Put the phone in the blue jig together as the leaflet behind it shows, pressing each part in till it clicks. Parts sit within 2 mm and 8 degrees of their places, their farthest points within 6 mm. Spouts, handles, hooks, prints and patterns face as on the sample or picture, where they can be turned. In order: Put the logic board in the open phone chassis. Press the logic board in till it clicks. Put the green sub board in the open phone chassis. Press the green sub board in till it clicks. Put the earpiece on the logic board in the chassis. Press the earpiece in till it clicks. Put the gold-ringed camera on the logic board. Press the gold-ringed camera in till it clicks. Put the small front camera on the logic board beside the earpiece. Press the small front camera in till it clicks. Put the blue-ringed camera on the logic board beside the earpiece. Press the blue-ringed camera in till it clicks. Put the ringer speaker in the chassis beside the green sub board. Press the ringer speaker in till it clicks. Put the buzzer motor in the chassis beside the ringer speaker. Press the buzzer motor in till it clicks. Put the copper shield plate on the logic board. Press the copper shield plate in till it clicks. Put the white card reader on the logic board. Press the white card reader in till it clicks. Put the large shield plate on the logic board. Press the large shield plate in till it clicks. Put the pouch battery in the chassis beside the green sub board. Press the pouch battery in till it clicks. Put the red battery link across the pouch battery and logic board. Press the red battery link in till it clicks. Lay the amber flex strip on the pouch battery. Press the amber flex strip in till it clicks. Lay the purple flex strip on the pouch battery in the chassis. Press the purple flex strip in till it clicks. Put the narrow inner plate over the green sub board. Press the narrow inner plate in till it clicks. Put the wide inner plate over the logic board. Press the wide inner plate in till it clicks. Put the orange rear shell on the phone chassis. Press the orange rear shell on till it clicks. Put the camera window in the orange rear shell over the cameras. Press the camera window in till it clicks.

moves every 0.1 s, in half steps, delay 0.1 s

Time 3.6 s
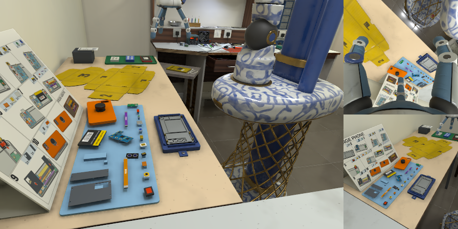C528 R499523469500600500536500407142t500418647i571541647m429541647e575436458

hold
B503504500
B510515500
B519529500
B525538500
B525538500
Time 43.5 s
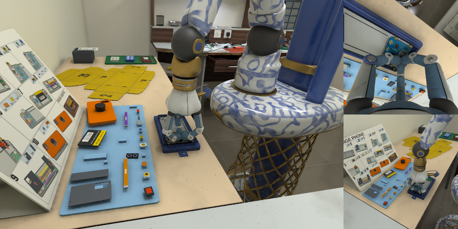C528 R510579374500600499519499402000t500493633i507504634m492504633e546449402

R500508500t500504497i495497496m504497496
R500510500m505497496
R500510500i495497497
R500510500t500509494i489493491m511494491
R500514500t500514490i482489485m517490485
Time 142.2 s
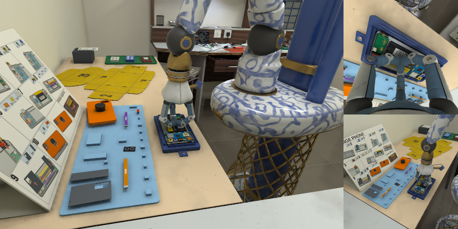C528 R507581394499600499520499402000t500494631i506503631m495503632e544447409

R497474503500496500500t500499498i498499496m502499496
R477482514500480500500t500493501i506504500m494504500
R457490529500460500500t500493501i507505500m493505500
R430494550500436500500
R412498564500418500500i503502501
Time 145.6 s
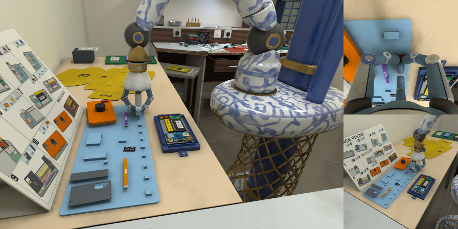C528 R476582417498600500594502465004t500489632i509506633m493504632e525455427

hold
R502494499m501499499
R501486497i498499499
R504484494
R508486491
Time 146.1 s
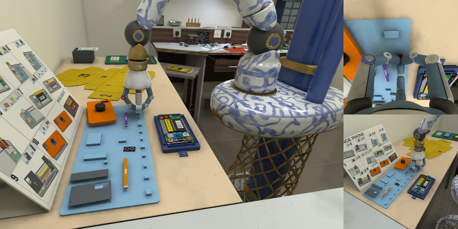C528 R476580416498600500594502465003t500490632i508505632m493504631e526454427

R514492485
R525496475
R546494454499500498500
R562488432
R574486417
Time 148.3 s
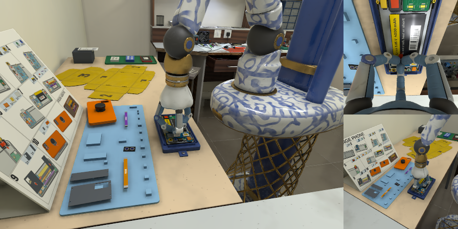C528 R507580382501600500595499467003t500490632i508506632m493504631e540449409

Rt500499500i501500500m499500500
Rt500498500i501501500m499501500
Rt500497500i502501500m498501500
Rt500497500i503502500m497502500
Rm496502500
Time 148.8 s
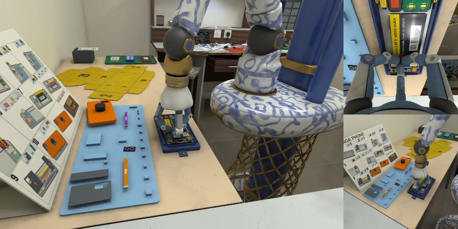C528 R507580382501600500595499467005t500488632i509506632m492504631e540449409

Rm497502501
Rm498502501
Rt500499501
R500498500i501500501m499501501
R500496500
R500492500
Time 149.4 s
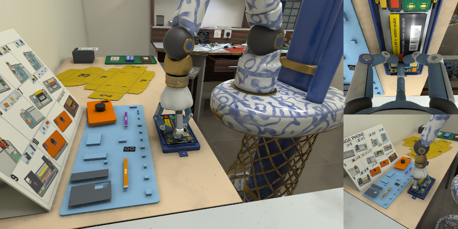C528 R507580382501600500595499467012t500486633i512507632m488507632e540449409

R501490502
R501490502
hold
hold
hold
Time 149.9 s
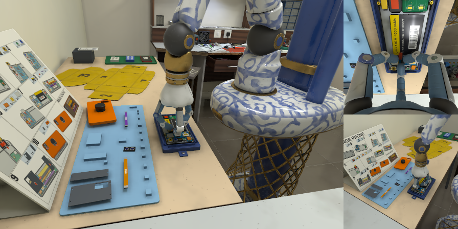C528 R507578382501600500595499467013t500486633i512507633m488507633e541448410

Rt500505500i495497500m504497500
R499500503498500501500
Rt500505500i495497500m504497500
R499500503t500505500i495497500m505497500
R500504500t500505500i495497500m505497500
R500508500t500502499i497498498m503499498
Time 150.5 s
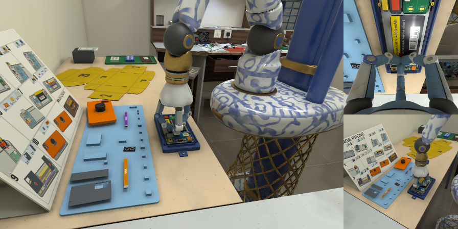C528 R506578383501600499595499467000t500492633i507504634m493504634e541448411

R500510500t500504497i495497496m505498496
R500510500t500504497m505497496
R500512500t500506496i492495494m508496494
R500514500t500511492i485491488m515492488
R500518500t500516488i479488481m520488481
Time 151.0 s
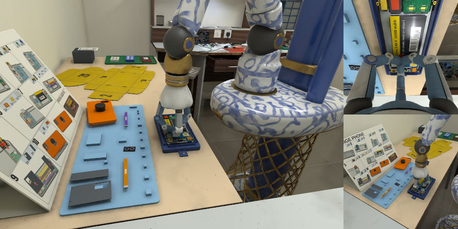C528 R506580383500600499595499467000t500493633i506504633m493504633e540448410

R500522500
R500524500i481488483m519489483
R500528500
hold
hold
R500506500
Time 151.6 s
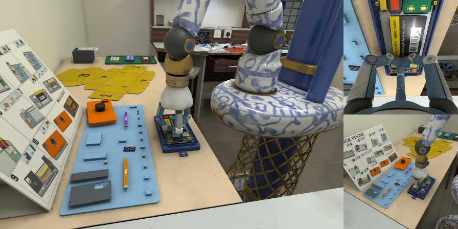C528 R506580383500600499595500467000t500494631i505504631m494503631e539449409

R500488500i482488484m519490484
R499478498t500509493i487492489m513493489
R498474494t500498497i499498496m502499496
R489482480t500491500i507503500m494504500
R481490462t500492501i508504501m493505501
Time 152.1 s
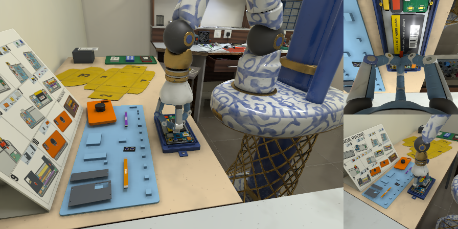C528 R506576382500600499595499467000t500492631i506503631m493503631e542447411

R471496438501500502500
R461496418
R453498402
R451502394e476544438
R450504390499500503500e477552436
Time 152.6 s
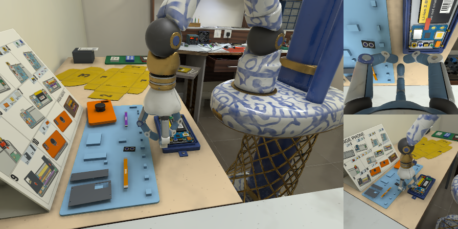C528 R496575362500600500595500467014t500485633i513507633m487508632e537453403

R450506390
R450508398499500503500
R455508407499500503500
R466510427
R477510449
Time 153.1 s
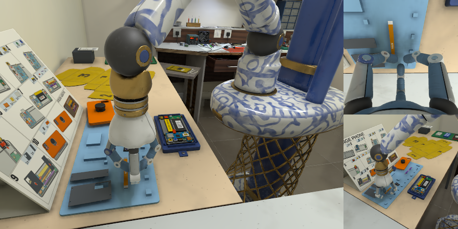C528 R483577336499600500595501467014t500485633i513507633m487508632e530469387

R485512473
R495514491499500503500
hold
hold
hold
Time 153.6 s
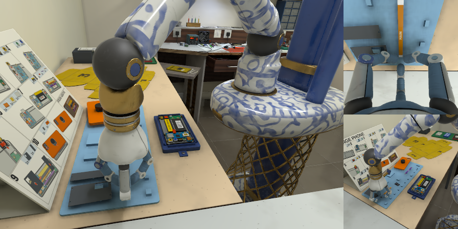C528 R481580331498600500595502467014t500485633i513507633m487508632e528475383

R500500500
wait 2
R499506503499500498500
R499510503499500496500
R498512501
R500512500
hold
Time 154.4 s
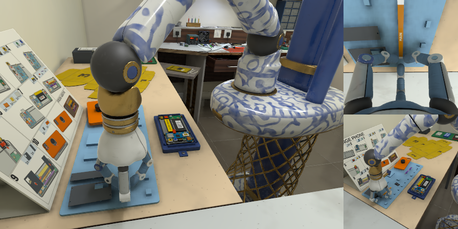C528 R481581331500600499595500467014t500485633i513507633m487508632e527476383

hold
hold
Rt500506500i495497500m504498500
hold
Rt500505500i495497500m504497500
Rt500505500i495497500m504497500
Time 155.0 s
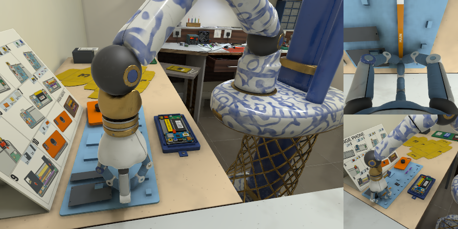C528 R481582331500600499595500467007t500489633i510506633m489506633e527477383

Rt500500499i499500499m504497500
Rm505498500
Rt500503498i496497497m501500499
Rt500505498i495496497m501499498
hold
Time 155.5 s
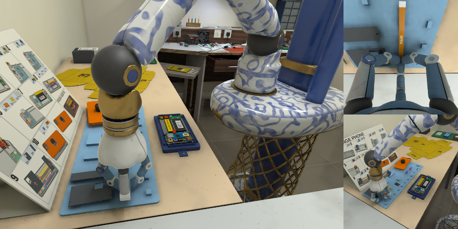C528 R481582331500600499595500467002t500490633i509506633m494503633e527477383

hold
R500494500
R500486500
R501476502
R501472504
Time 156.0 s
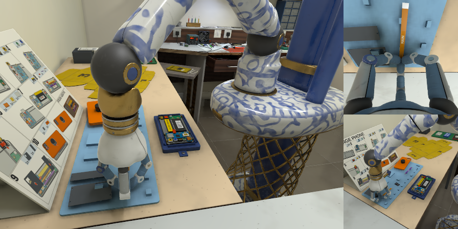C528 R481581331500600499595500467002t500491634i508506634m494503632e527476383

R502476506
R505484509
R511492520
R517496534501500502500
R532494559499500504500
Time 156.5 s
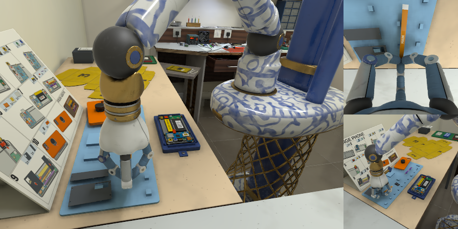C528 R482576332500600499595500467002t500491634i508506634m494503632e529472386

R546490582498498507500
R556488600498498507500
R560488607500500506500
R561492609500500506500
R561496609500500506500
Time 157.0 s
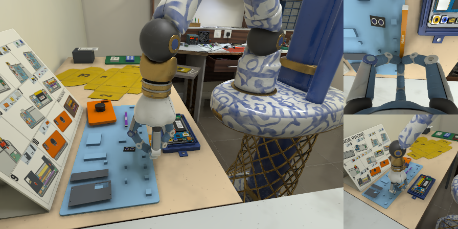C528 R494574355493600497595505468002t500491634i508506634m494503632e538455398

R557500604500500506500
R552500595501498504500
R543502574501498504500
R530504553501500502500
R515510527
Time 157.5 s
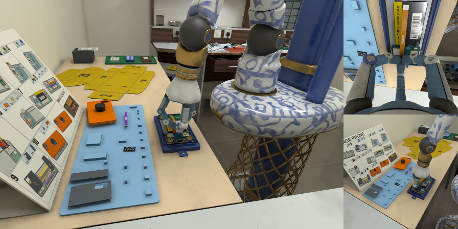C528 R508574380487599496594511469002t500491634i508506634m494503632e550444411

R503514510
R500512500
hold
hold
hold
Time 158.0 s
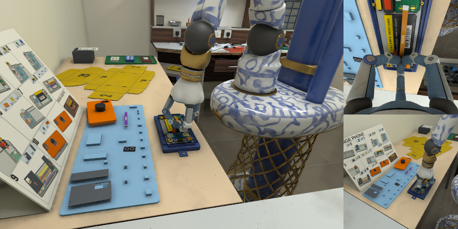C528 R510576383487599496594511468002t500491634i508506634m494503632e549444411

hold
R500498500503492501500
R499500498503484501500
R499506498503488501500
R500514500
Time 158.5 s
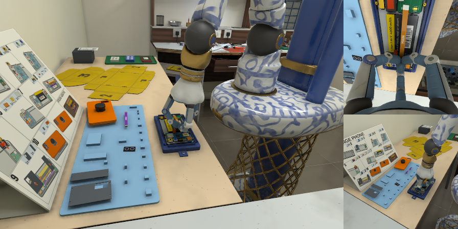C528 R510576383487599497595512472002t500491634i508506634m494503632e549444411

R500516500
R500514500
R500510500
R500506500t500503498i497496497m501500499
R500504500t500501499i499499499
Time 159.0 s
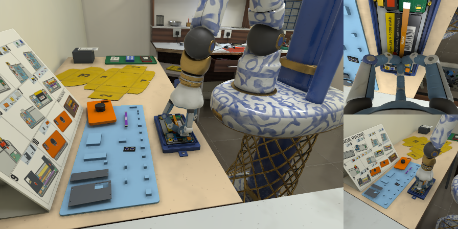C528 R510580383487599497596512476002t500491634i508506634m494503632e547446408

Rt500499500i501501501m499500500
Ri502501501m499501500
Rt500498500i503502501m498501500
Rt500497500m497502500
Rt500493500i507504501m495503500
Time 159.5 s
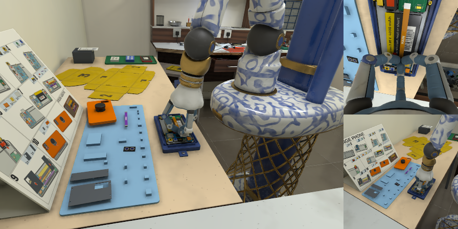C528 R510580383487599497596512476003t500490634i508506633m493504632e547446408

Rt500493500i507504501
Rt500495499i507503501m497502501
Ri506502501m498501501
Rt500501500
Rt500502500
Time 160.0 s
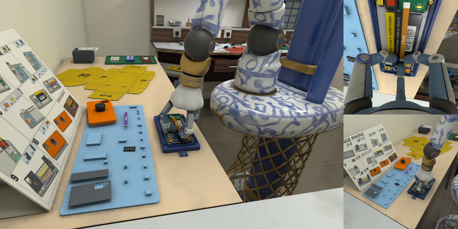C528 R510580383487599497596512476016t500482632i513508631m488507632e547446408

R501498502i504501502
R500496500i503501503e508496498
R500494500
R500492500i501500502
R500490500i498499500
